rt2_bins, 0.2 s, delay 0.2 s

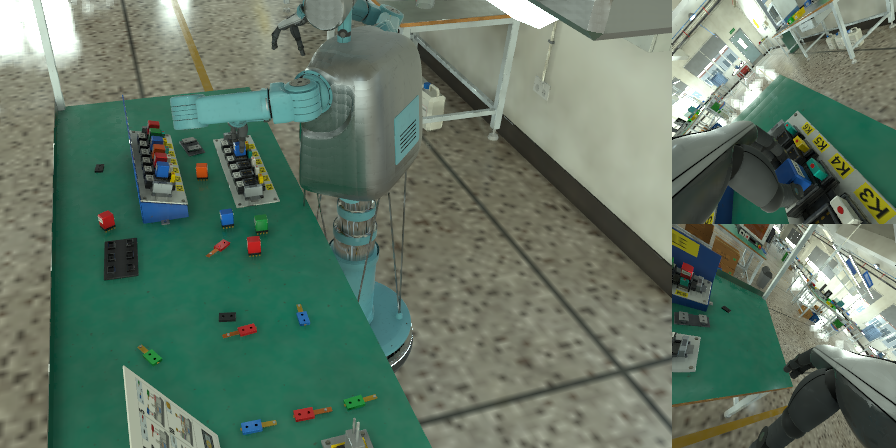R 440 -320 1076, 0 0 -100, 100 0 0, 96, tips 15 -11 123, 21 104 124, 4 105 125. L 422 29 864, 1 1 -100, -73 69 0, 24, tips 15 -25 124, 20 -63 124, 4 -64 124. Base. Camera -743 1645 1993, 36 -72 -59, -89 -46 3

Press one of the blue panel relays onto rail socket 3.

0 128 128 128 128 128 128 0 128 128 128 128 128 128 128 128 128 128 128 130 128 128 128 186 128 135 129 128 123 129 128 125 128 128 128 128
